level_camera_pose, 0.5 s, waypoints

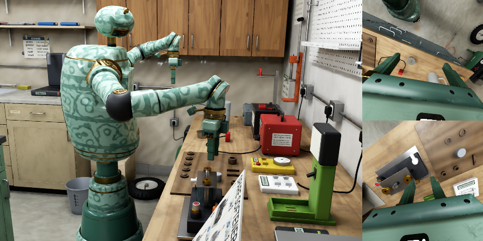R 107 369 1034, 0 100 -1, 36 1 93, 39. L -41 232 1829, 0 100 0, -4 0 100, 110. Base. Camera 542, 0 24 97, 100 -1 0
R527592508500600499536501593039 L490558707500600500496500600110 B500500500

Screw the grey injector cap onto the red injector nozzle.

R533599536500600500478500598042
